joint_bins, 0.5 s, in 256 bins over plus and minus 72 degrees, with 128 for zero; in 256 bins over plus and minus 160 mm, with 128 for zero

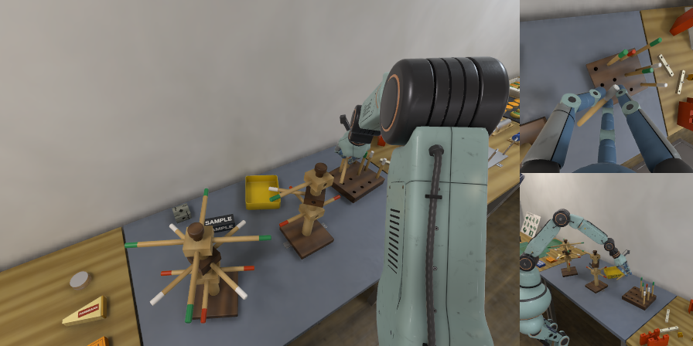R joints 40 31 92 7 20 89, 495 -430 193, 38 -35 -86, -67 -74 1, 17, tips 0 -9 148, 14 16 156, -15 12 156. Torso joints 273. Base. Head -29 42. Camera 46 170 730, 65 -35 -67, -48 -88 0

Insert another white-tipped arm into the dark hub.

123 137 99 132 182 129 4 128 128 128 128 128 128 128 128 128 128 128 128 128 128 128
